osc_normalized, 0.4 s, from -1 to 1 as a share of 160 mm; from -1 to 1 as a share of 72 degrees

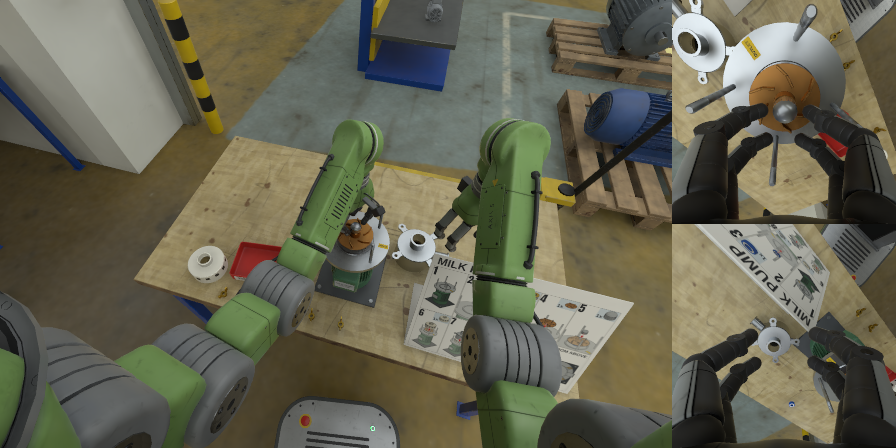R 501 -230 1065, 0 0 -100, -56 83 0, 54, tips 18 -35 147, 18 35 147, -18 35 146, -18 -35 147. L 555 11 1003, 0 0 -100, -69 73 1, 36, tips 18 27 146, 18 -25 146, -18 -20 145, -18 21 145. Base. Head 6 56. Camera 105 6 1655, 56 5 -83, 10 -100 0

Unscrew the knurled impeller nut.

[0.000, 0.000, 0.000, 0.000, 0.000, 0.000, 0.14, 0.000, 0.000, 0.000, 0.000, 0.000, 0.000, 0.000, 0.000, 0.000, 0.000, 0.000, 0.000, 0.018, -0.087, 0.001, -0.002, 0.003, -0.700, 0.43, 0.000, -0.011, 0.005, 0.000, -0.008, 0.003, 0.000, -0.006, 0.001, 0.000, 0.008, 0.002, 0.000, 0.000, 0.000, 0.000, 0.000]
